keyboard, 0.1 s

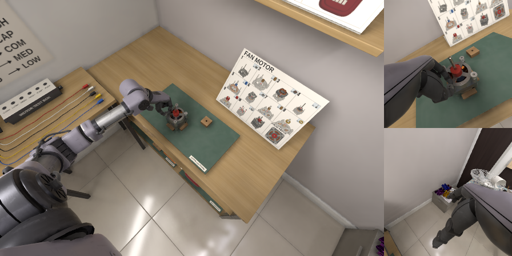R 430 587 -134, 12 94 32, 94 0 -35, 96, tips 15 -12 123, 26 105 124, 5 106 125, -16 106 122, -40 102 103. L -126 731 456, 9 98 -19, -71 -7 -70, 1, tips 14 -35 123, 21 -57 124, 5 -45 63, -12 -42 56, -27 -39 52. Base. Head 43 63. Camera 833, 0 89 45, 100 0 0

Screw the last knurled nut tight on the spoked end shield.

L> x1 thumb -1 7 3 index 1 -6 3
